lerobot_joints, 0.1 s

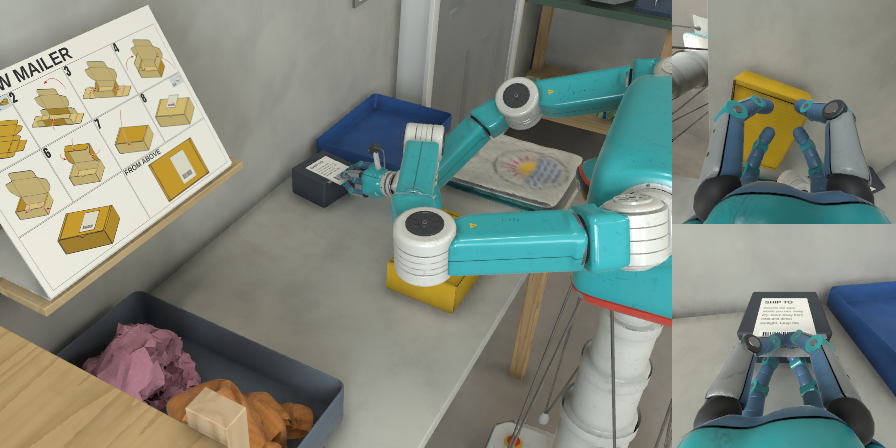R joints 80 9 -117 49 17 -62 -98, 704 -116 876, 94 -24 -26, -35 -64 -68, 2, tips 0 -8 123, 8 0 123, 0 8 123, -8 0 123. L joints 75 47 -65 108 87 -94 -46, 423 156 971, -2 1 -100, 50 86 0, 36, tips 0 24 123, 24 0 123, 0 -25 123, -24 0 123. Torso joints 463. Base. Camera 49 1289 1868, 35 -73 -59, -90 -44 1
{"right_j1.pos": 80.4, "right_j2.pos": 8.7, "right_j3.pos": -116.6, "right_j4.pos": 48.7, "right_j5.pos": 16.9, "right_j6.pos": -62.0, "right_j7.pos": -97.5, "right_grip.pos": 2, "right_thumb_x.pos": 0.0, "right_thumb_y.pos": -7.6, "right_thumb_z.pos": 123.1, "right_index_x.pos": 8.4, "right_index_y.pos": 0.0, "right_index_z.pos": 123.3, "right_middle_x.pos": 0.0, "right_middle_y.pos": 7.9, "right_middle_z.pos": 123.1, "right_ring_x.pos": -7.5, "right_ring_y.pos": 0.0, "right_ring_z.pos": 123.4, "left_j1.pos": 75.1, "left_j2.pos": 47.2, "left_j3.pos": -65.1, "left_j4.pos": 107.7, "left_j5.pos": 87.1, "left_j6.pos": -94.0, "left_j7.pos": -45.7, "left_grip.pos": 28, "left_thumb_x.pos": 0.0, "left_thumb_y.pos": 24.4, "left_thumb_z.pos": 123.3, "left_index_x.pos": 24.3, "left_index_y.pos": 0.0, "left_index_z.pos": 122.9, "left_middle_x.pos": 0.0, "left_middle_y.pos": -24.7, "left_middle_z.pos": 123.2, "left_ring_x.pos": -24.4, "left_ring_y.pos": 0.0, "left_ring_z.pos": 122.9, "t1.pos": 462.9, "forward.pos": 0.0, "left.pos": 0.0, "turn_left.pos": 0.0}

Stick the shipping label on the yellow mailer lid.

{"right_j1.pos": 81.3, "right_j2.pos": 9.5, "right_j3.pos": -116.3, "right_j4.pos": 51.0, "right_j5.pos": 17.2, "right_j6.pos": -63.0, "right_j7.pos": -97.6, "right_grip.pos": 0, "right_thumb_x.pos": 0.0, "right_thumb_y.pos": -3.8, "right_thumb_z.pos": 121.1, "right_index_x.pos": 3.4, "right_index_y.pos": 0.0, "right_index_z.pos": 121.0, "right_middle_x.pos": 0.0, "right_middle_y.pos": 2.6, "right_middle_z.pos": 120.1, "right_ring_x.pos": -1.5, "right_ring_y.pos": 0.0, "right_ring_z.pos": 120.4, "left_j1.pos": 75.1, "left_j2.pos": 47.2, "left_j3.pos": -65.1, "left_j4.pos": 107.7, "left_j5.pos": 87.1, "left_j6.pos": -94.0, "left_j7.pos": -45.7, "left_grip.pos": 29, "left_thumb_x.pos": 0.0, "left_thumb_y.pos": 24.6, "left_thumb_z.pos": 123.4, "left_index_x.pos": 24.6, "left_index_y.pos": 0.0, "left_index_z.pos": 123.0, "left_middle_x.pos": 0.0, "left_middle_y.pos": -25.0, "left_middle_z.pos": 123.3, "left_ring_x.pos": -24.8, "left_ring_y.pos": 0.0, "left_ring_z.pos": 123.0, "t1.pos": 462.8, "forward.pos": 0.0, "left.pos": 0.0, "turn_left.pos": 0.0}
